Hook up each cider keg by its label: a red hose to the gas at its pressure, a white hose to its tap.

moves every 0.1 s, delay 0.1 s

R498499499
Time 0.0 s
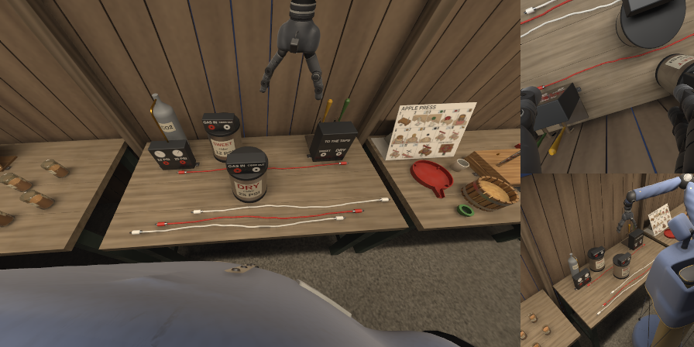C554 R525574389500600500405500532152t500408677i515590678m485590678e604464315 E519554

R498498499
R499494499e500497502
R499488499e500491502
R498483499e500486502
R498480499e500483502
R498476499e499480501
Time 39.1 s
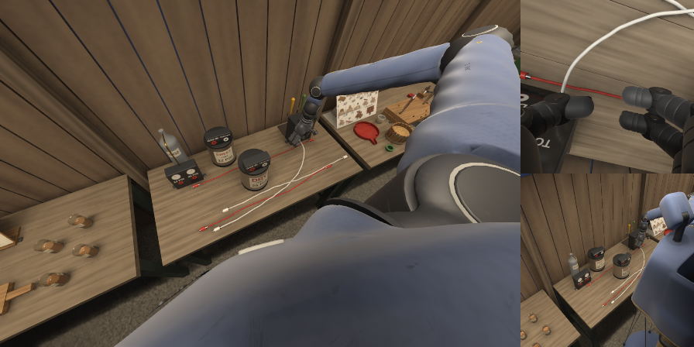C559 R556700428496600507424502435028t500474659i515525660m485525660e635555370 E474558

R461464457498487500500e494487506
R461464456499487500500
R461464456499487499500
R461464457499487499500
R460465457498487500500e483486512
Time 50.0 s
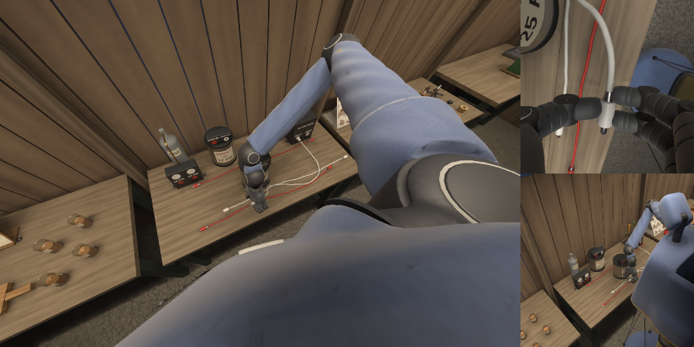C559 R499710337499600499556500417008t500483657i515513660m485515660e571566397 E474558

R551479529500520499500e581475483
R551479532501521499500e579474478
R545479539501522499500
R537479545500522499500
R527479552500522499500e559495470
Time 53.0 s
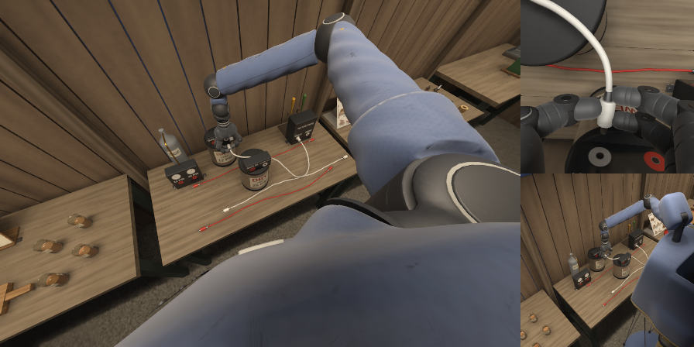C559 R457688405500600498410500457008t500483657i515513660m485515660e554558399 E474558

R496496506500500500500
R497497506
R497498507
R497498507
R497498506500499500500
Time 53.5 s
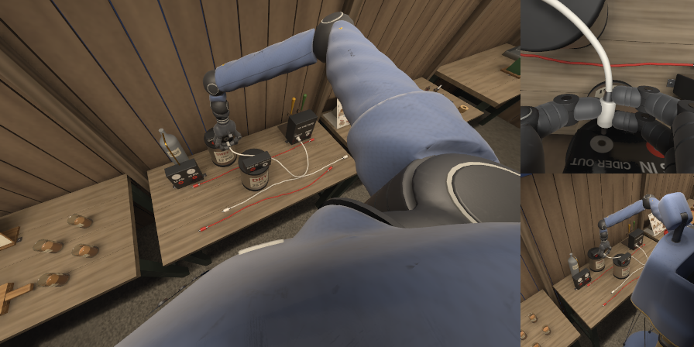C559 R455688410500600498410500456008t500483657i515513660m485515660e553558399 E474558

R497498506
R496498505
R496498505
R497499505
R497499506
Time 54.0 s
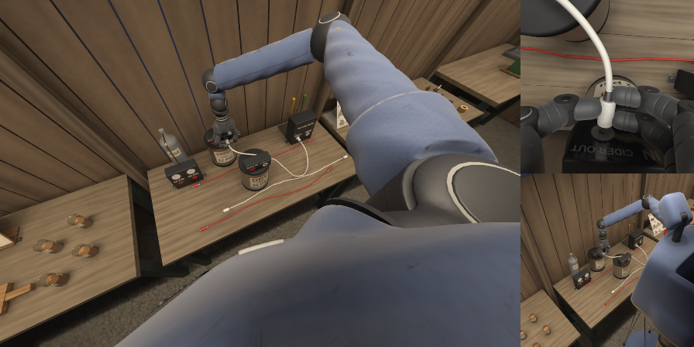C559 R454688413501600498411500455008t500483657i515513660m485515660e551558399 E474558

R494499511e488499501
R492499516
R495498509
R498498501
R500500498
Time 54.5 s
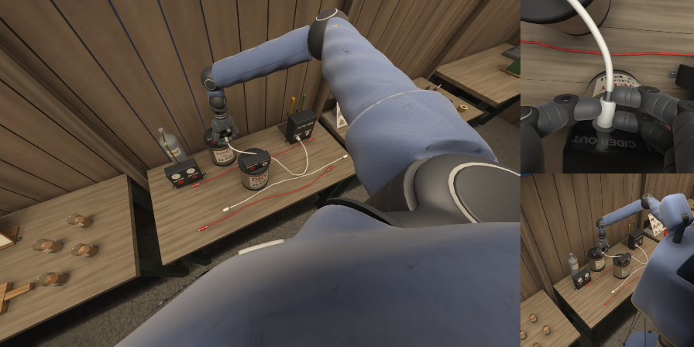C559 R452687416500600499411500455008t500483657i515513660m485515660e548556401 E474558

hold
hold
hold
hold
R498498501499502499500
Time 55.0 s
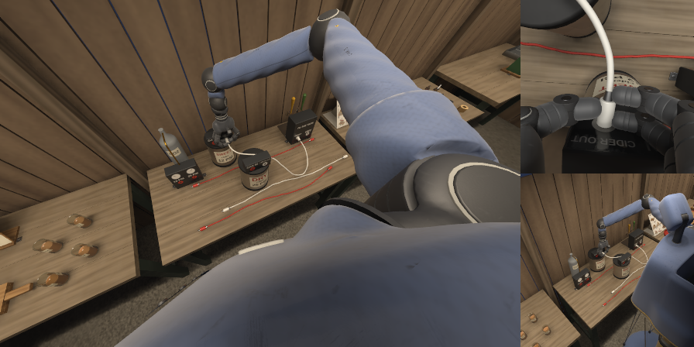C559 R453687415500600499411500454008t500483657i515513660m485515660e549556400 E474558

R500498500t500518490i500485491m500483491
R500498500t500506496i500497496m500495496
Rt500494501i500508499m500506499
Rt500491502i500511500m500509500
Rt500490503i500511501m500510500
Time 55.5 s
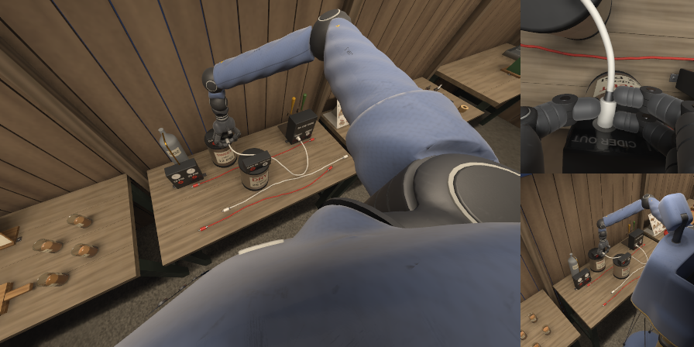C559 R454687414501600499411500455013t500481657i515517659m485517659e550556400 E474558

Rt500494502i500506501m500510501
Rt500498500m500510501
Rt500501499i500499500m500510501
Rm500509502
Rt500501500m500508502
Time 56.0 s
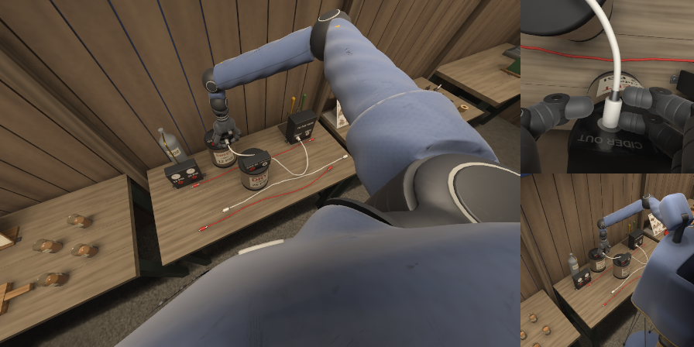C559 R454687414501600498411500455027t500474658i515524660m485523658e550556400 E474558

Rm500508503
hold
hold
R497489501m500508504
R498479497
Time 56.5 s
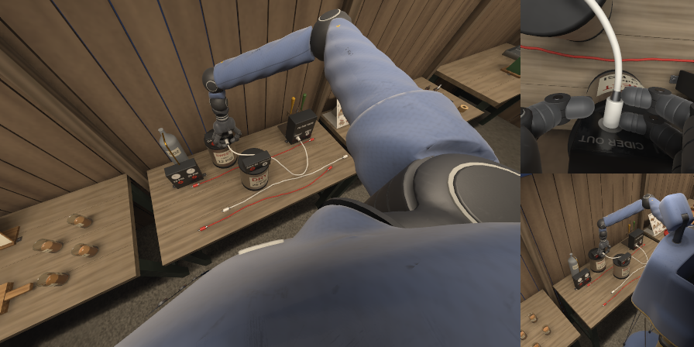C559 R455686413501600498411500455028t500474659i515524660m485525660e551556400 E474558

R498465490500501500500
R496455482501500501500m500503500e510477500
R481465474501499503500m500500499e499484501
R466488467501498503500m500496498e479499501
R454507466501497503500m500494498
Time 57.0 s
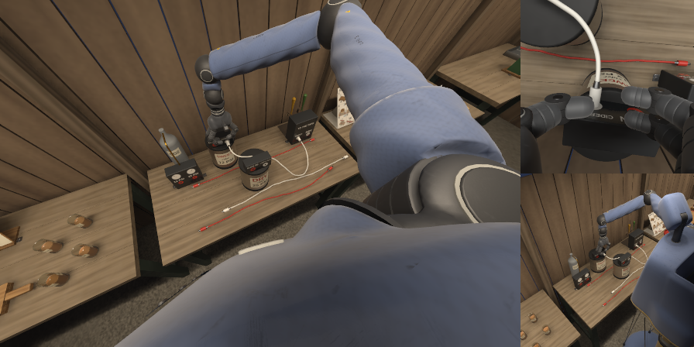C559 R450672405498600500412498453030t500474658i515524660m485531662e553548400 E474558

R450517470501497504500m500494498
R454528473501497504500e463525497
R459534474501497504500e466526496
R462537472502497504500e469528495
R464539472502497504500e470534493
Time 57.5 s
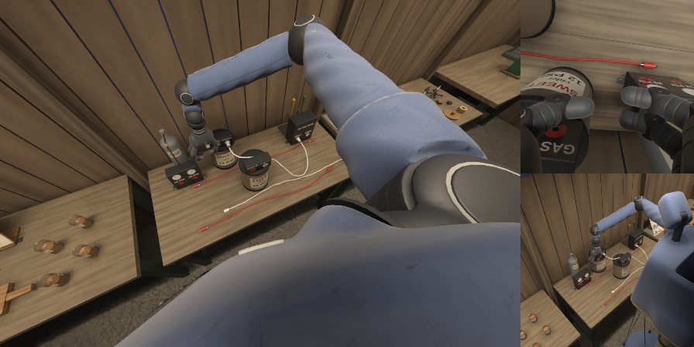C559 R425688388492600502415494448027t500474659i515524660m485525660e531561398 E474558

R463537472502497505500e472532492
R463539473501497505500e471532490
R463541476501497504500e470534488
R461541481502497504500e469533486
R463540485502497504500e470532485
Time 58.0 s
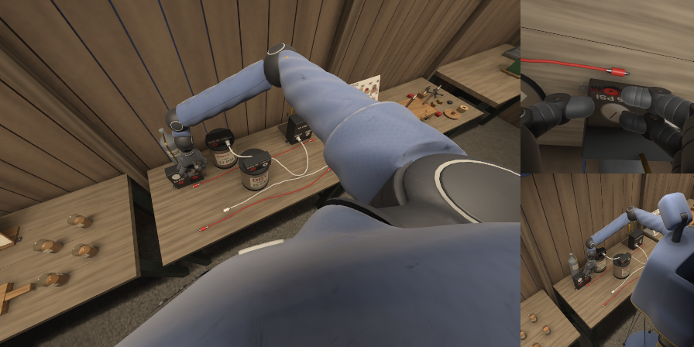C559 R407707377486599503418490444027t500474659i515524660m485524660e517574394 E474558

R466536490502497504500e473528485
R474527493
R483517496501499503500
R492508498
hold
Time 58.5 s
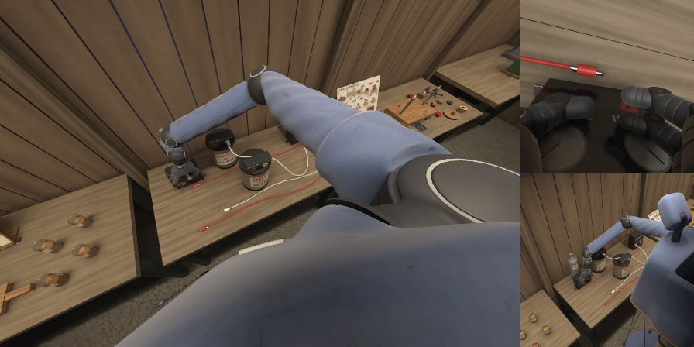C559 R393722373481598504421487441027t500474659i515524660m485524660e504587387 E474558

hold
hold
Rt500513505i500498505m500513497
Rt500514505i500504506m500523506
Ri500505506m500523506
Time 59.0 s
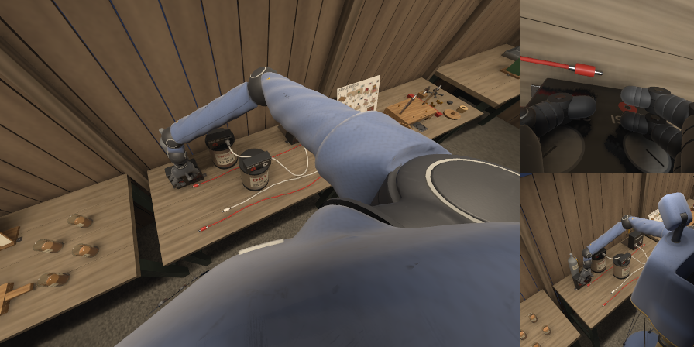C559 R392723373480598504421487441024t500483663i515524664m485534660e504587387 E474558

Rt500507501i500509506m500514505
Ri500508506m500507505
Rt500502501i500508506m500503505
Ri500507505m500501504
Ri500508504
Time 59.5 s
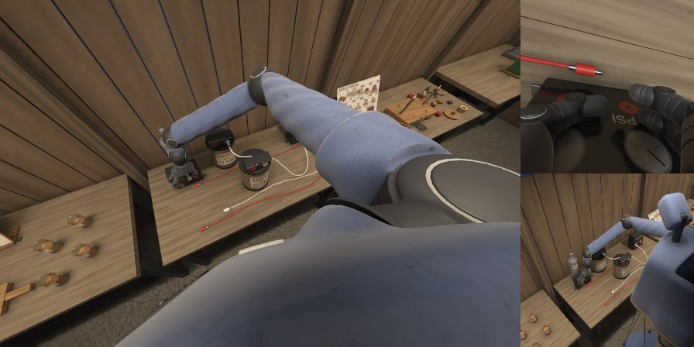C559 R393723373480598504421487441031t500490664i515536673m485550670e504587387 E474558

Ri500508504
Ri500508504m500499500
hold
hold
R507504503
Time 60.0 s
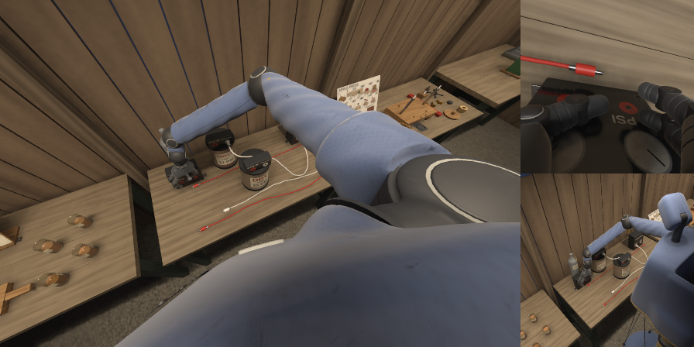C559 R393723373480598504421487441035t500490665i515546678m485549670e504587387 E474558

R513510507
R517521509
R515528508500501500500
R509527505e501514496
R502520500e496511495
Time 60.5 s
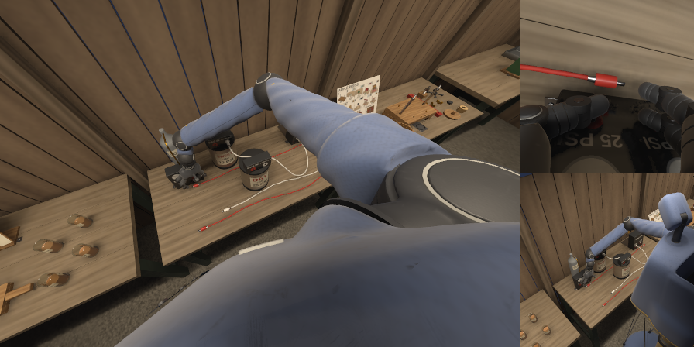C559 R399732377481598504420487441035t500490665i515547678m485549670e508592387 E474558

R501512493
R505507487
R508503483
R509500480
R509498480
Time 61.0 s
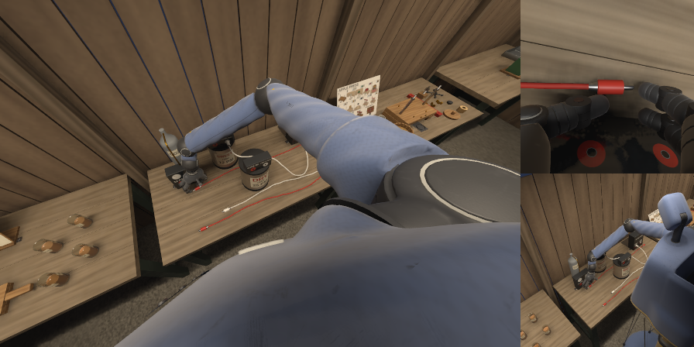C559 R402738372481598504420487441035t500490664i515547678m485549670e510596386 E474558

R508499480
R507499483
R506499485m500499502e501501500
R504499491m500499503
Rm500499503
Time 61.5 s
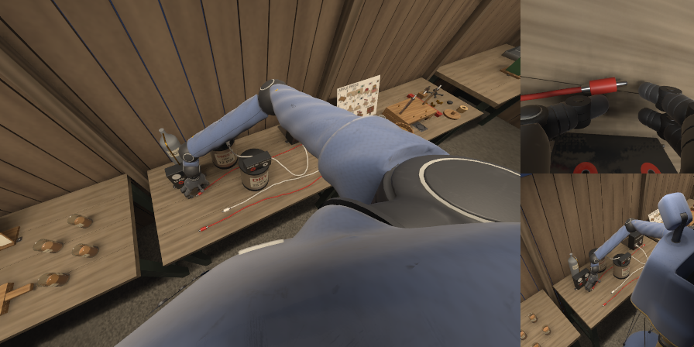C559 R406738364481598504420487441035t500490665i515547678m485549671e512597386 E474558

hold
hold
R500489498t500478498i500492487m500486487
R500479498500498499500t500477494i500488482m500483487
R500474497501491499500t500482494i500489484m500485489
R500476495501482498500t500493496i500490492m500489496e493476506
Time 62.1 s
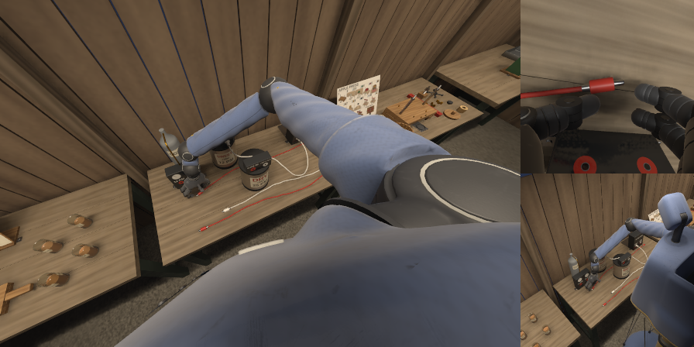C559 R406734363481598504421487441039t500475663i515538668m485536664e513595387 E474558

R500483496502474497500i500489498m500494499e487474504
R499491496502469496500t500500499i500494500m500495500e483478501
R499496496502467496500t500504500i500495500m500497500e481481499
R499496497503467496500t500501499i500496499m500496499e480481498
R500496496503467497500t500507497i500491497m500491497e478480497
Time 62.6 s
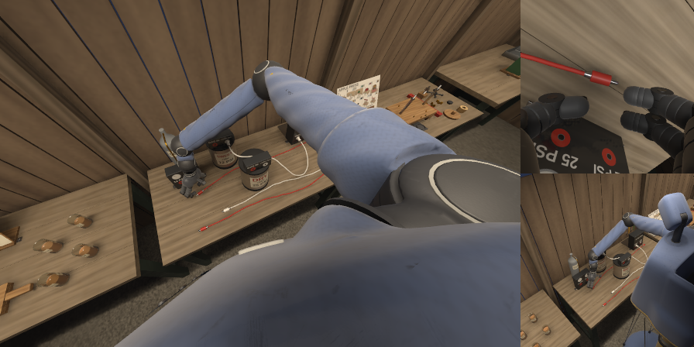C559 R406727362485599499456493411034t500470658i515526660m485526660e507582389 E474558

R500496496503467496500t500501500i500498500m500499500
R500497496503467496500t500509497i500493497m500494498
R500496496502467496500t500501502i500504501m500504502e481491494
R500496497502468497500e487498495
R500497497502471497500i500505502e488498495
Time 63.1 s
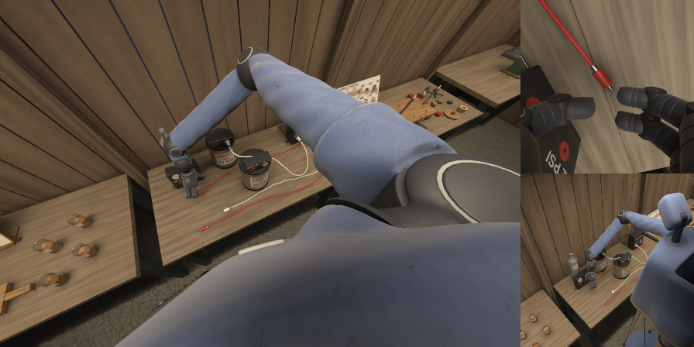C559 R407725360492600497515498401020t500477656i515519658m485520658e496573387 E474558

R500498497502477498500e491501496
R499498497502484498500e496507497
hold
hold
R500498499500500500500
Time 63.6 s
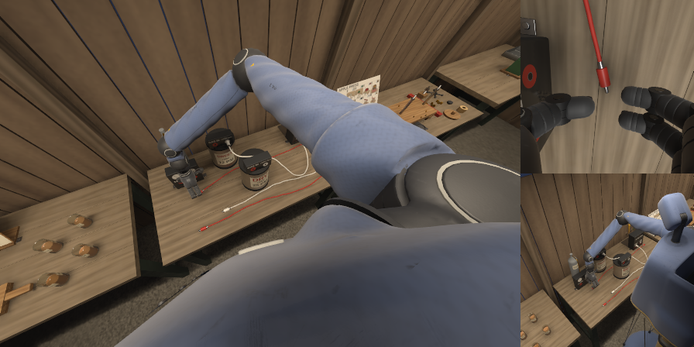C559 R407725359497600498549500413026t500475659i515524660m485524660e493574385 E474558

hold
hold
R500502500501497500500
R501506503501493500500
R503511505500488500500
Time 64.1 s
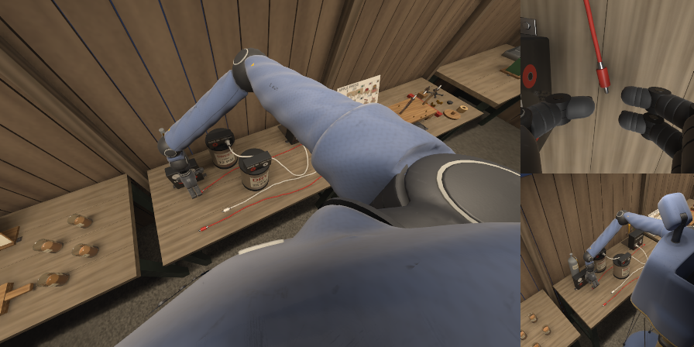C559 R407725360497600499552500414026t500475659i515524660m485524660e492574385 E474558

R505515507500484500500e504514499
R505519507500483501500e508522499
R505522506500484501500e503521497
R503525504501490500500e501524494
R500527501e506533493
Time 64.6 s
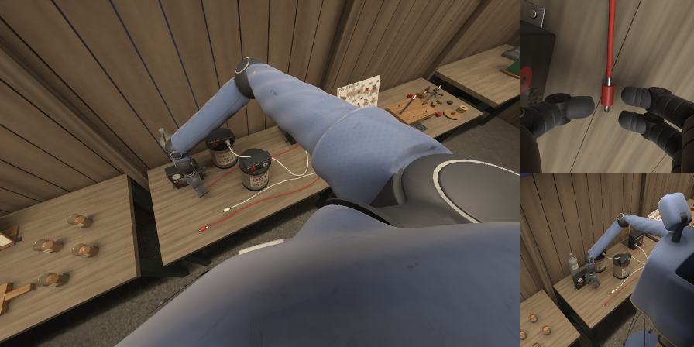C559 R409734363497600497572500430026t500475659i515524660m485524660e494580384 E474558

R500523499e507529494
R500515499
R499505500
R500504499t500499501
hold
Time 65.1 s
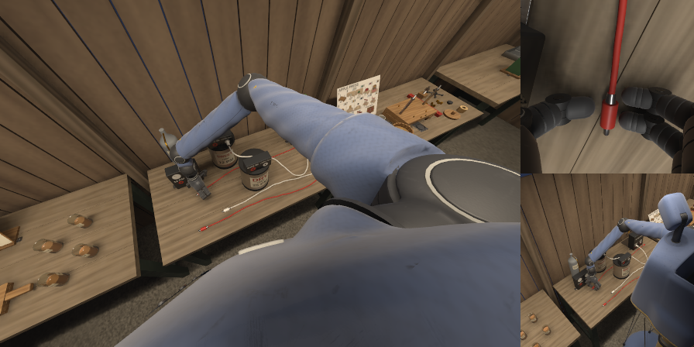C559 R409743364498600498574500433026t500475658i515524659m485524660e495590382 E474558

Ri500500502
Rt500504501i500497502m500496501
R500502499
R500501499i500496501m500495500
Rt500503500i500496501m500495500
Rt500503500i500496501m500495500
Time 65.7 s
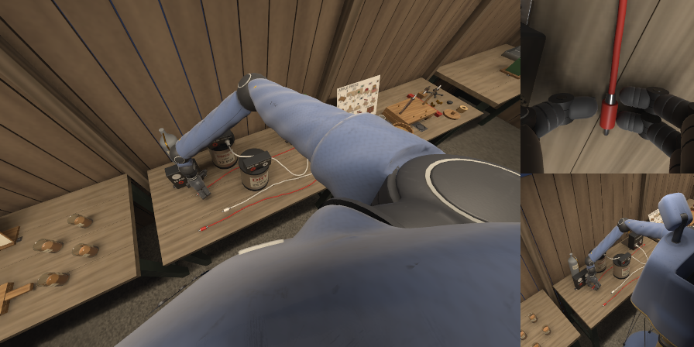C559 R409743365498600498574500432019t500479658i515521659m485520660e495590382 E474558

Ri500496501m500495500
Rt500499500i500496501m500495500
Rt500498500i500496501m500501500
Ri500496501
Ri500496501
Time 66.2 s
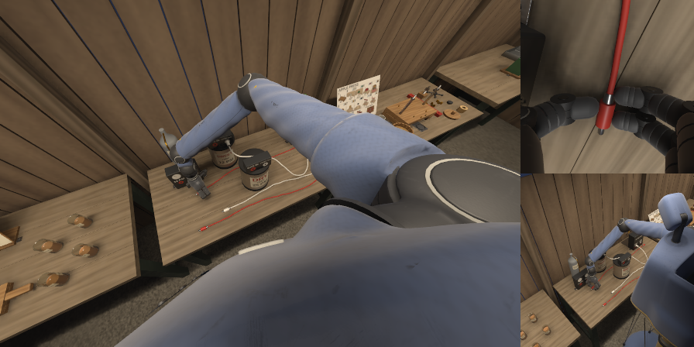C559 R409743364498600498574500433014t500479658i515515659m485516660e495590382 E474558

Ri500500501
Rt500509497i500496498m500493497
Rt500517491i500489494m500486493
Rt500523486i500483490m500480489
Ri500483491
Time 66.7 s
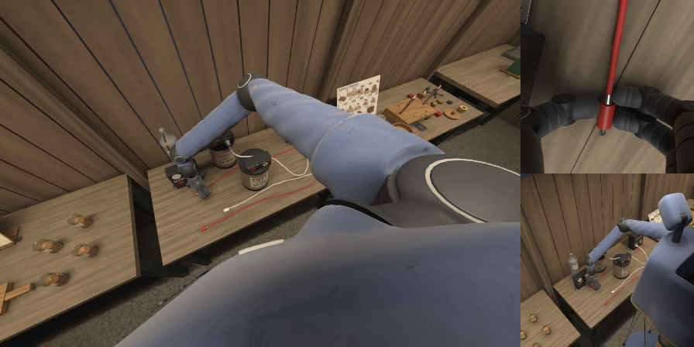C559 R409743364498600498574500432010t500482657i515514658m485515659e495590382 E474558

Rt500521487
hold
Ri500483491m500481490
hold
R500498499
R501490498
R501480496500502500500
R498469492500506500500
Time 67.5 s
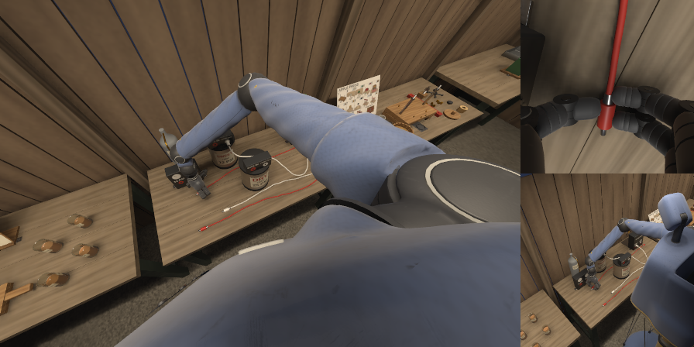C559 R410741364498600498574500432009t500483657i515513658m485515659e497587383 E474558

R494465488500511500500
R488473485500519500500
R484486483500526499500
R480494482500529499500
R477496484500529500500e485514489
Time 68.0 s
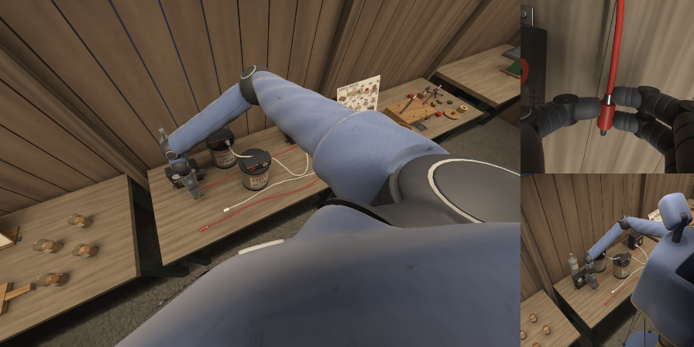C559 R404729357497600499548501412009t500483657i515513658m485515659e495588383 E474558

R476497486500529500500
R475496488500529500500
R474496492500529500500
R473496493500529500500
R472496493500529500500
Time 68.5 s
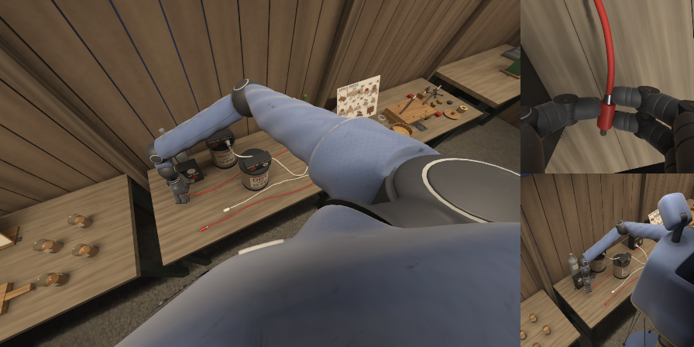C559 R392728352496600500497500400009t500483657i515513658m485515659e488595377 E474558

R472496492501529500500
R474497491501528499500
R475496489501529499500
R475497488500529500500e478510481
R476496488500529500500
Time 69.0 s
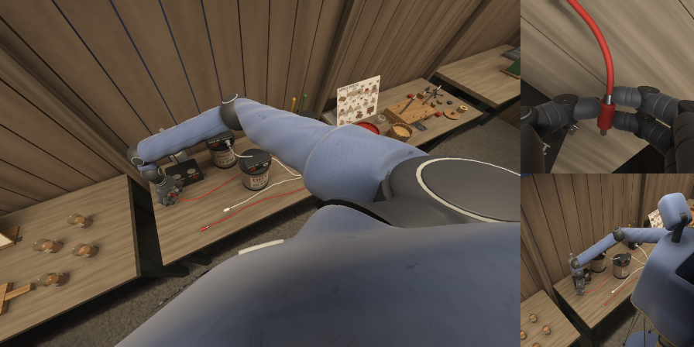C559 R378726348498600502447501416009t500483657i515513658m485515659e477602367 E474558

R479496489501529500500
R488497492501527500500
R509498503500522501500
R531501517500515500500
R542507527500507500500
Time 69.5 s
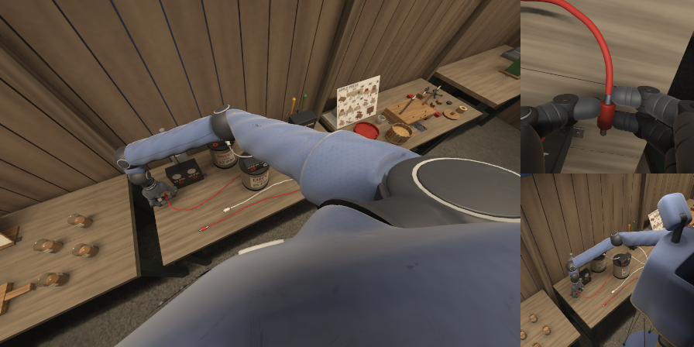C559 R373725345499600503416501446009t500483657i515513658m485515659e475606364 E474558

R538510530
R526511526e523502513
R513510518500500500500e510500506
R503506509
hold
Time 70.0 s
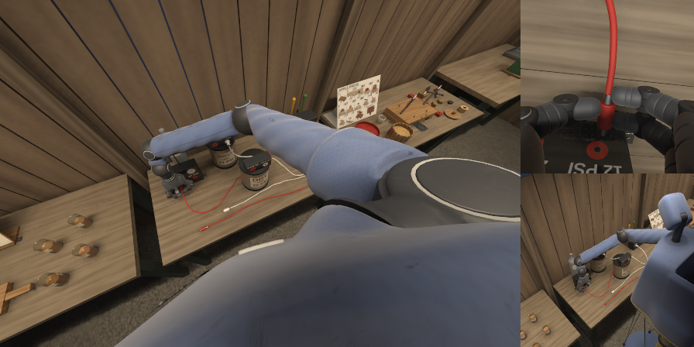C559 R388730358499600503413500452009t500483657i515513658m485515659e489608372 E474558

hold
hold
hold
hold
R498498502500499500500
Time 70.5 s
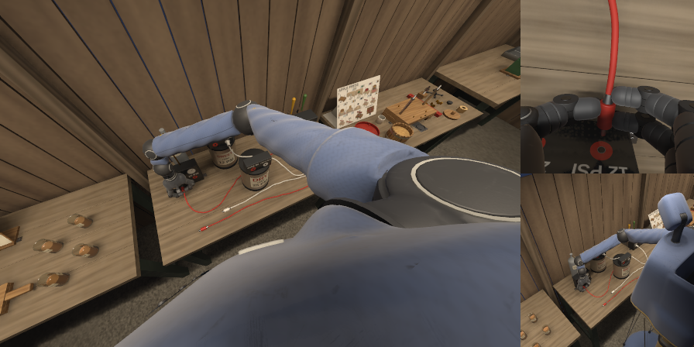C559 R389731359499600503413500452009t500483657i515513658m485515659e490608372 E474558

R497497504500498500500
R497497506499498499500
R498498506
R497498506500499500500
R497499505
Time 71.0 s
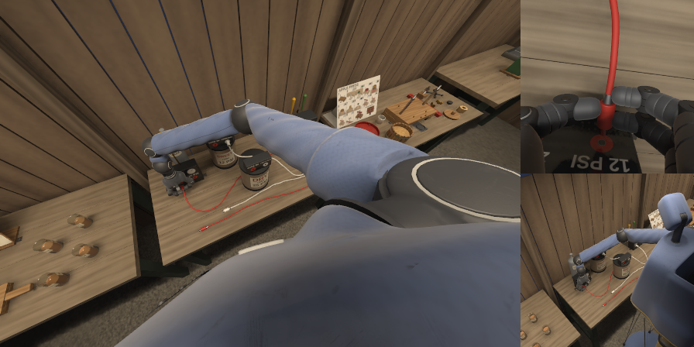C559 R387730362499600502414500449009t500483657i515513658m485515659e489607372 E474558

R497499505
R497499505
R497498505
R496499506
R493499512
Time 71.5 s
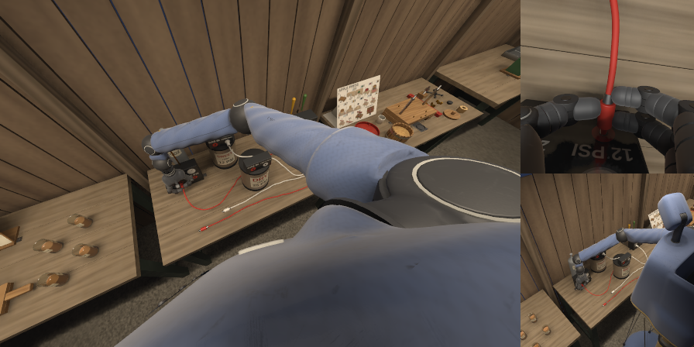C559 R386730365499600502414500449009t500483657i515513658m485515659e487606372 E474558

R491499518
R495498510
R500498500
R500499499
Rt500522486i500482490m500480489
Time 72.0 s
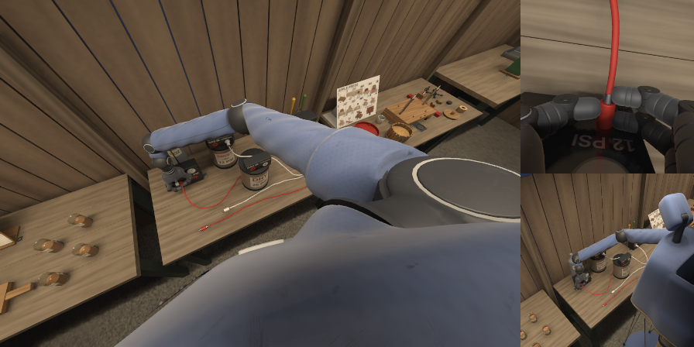C559 R384730368499600503414500449009t500483657i515513659m485515659e486606372 E474558

hold
hold
R501498499t500519488i500484492m500483491
R502498498t500509495i500494497m500493496
Rt500496500i500506500m500505499
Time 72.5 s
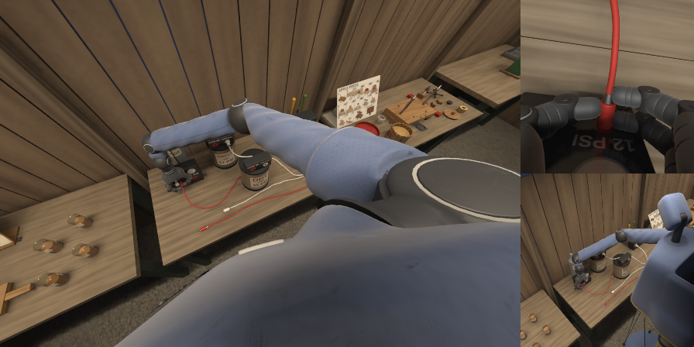C559 R385730368499600502414500449009t500483657i515513659m485515660e487606371 E474558

Rt500491502i500511501m500509500
Rt500490502i500511501m500509500
Rt500493501m500507501
Rt500498500i500503500m500502500
R500498498
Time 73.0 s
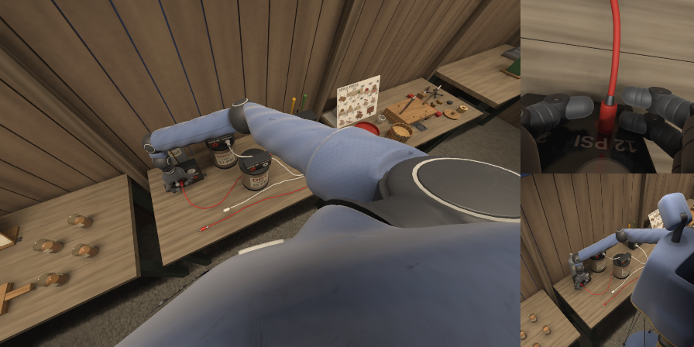C559 R385730367499600502414500449029t500473659i515525660m485525660e487606371 E474558

R501489495t500501500i500499500m500499500
R503479491500499500500
R508469484500491500500e506481512
R511464475500483500500e504465517
R515468469500476500500e503465516
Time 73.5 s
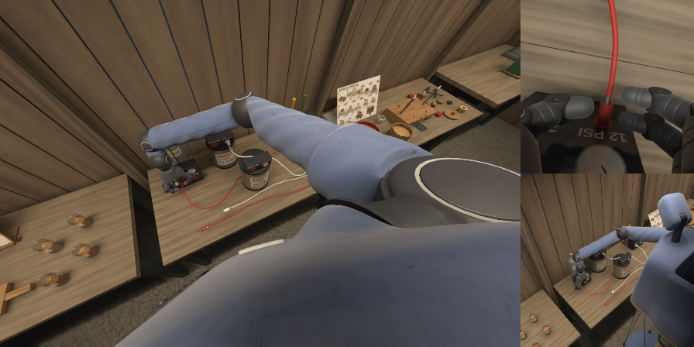C559 R388719361498600502421500439028t500474659i515524660m485524660e490597377 E474558

R519479465500471499500e507477512
R522492463500469499500e509490508
R524499461499469499500e507495505
R527504460499469499500e508498504
R527505459499469500500e506499503
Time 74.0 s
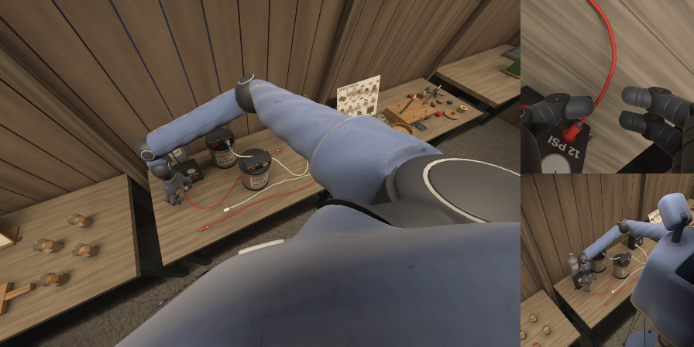C559 R400714342497600502464501407027t500474659i515524660m485524660e494590382 E474558

R527506458500470500500e505501502
R527505458500470500500e502500501
R526505458499470500500e501499501
R527505458499470500500
R526505460499471499500
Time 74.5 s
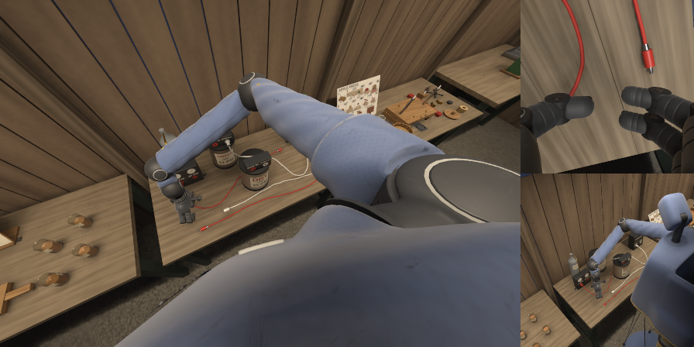C559 R413717323496600500514501401027t500474659i515524660m485524660e495590383 E474558

R524504463500473500500
R518503472500480500500
R512501481499487499500
R505501490499494499500
R501500496500498500500
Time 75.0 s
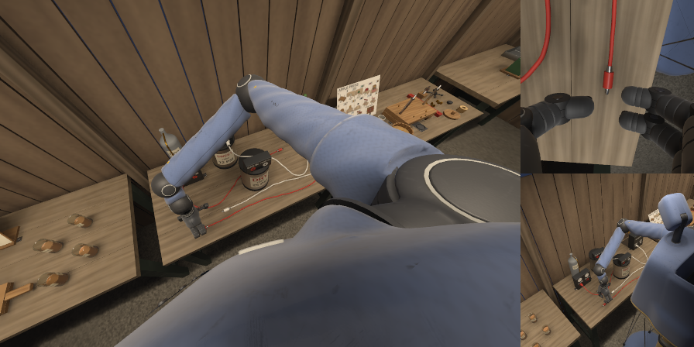C559 R423719308497600498549500413027t500474659i515524660m485524660e493591382 E474558

hold
hold
R501508501
R502519502
R504534503e507519496
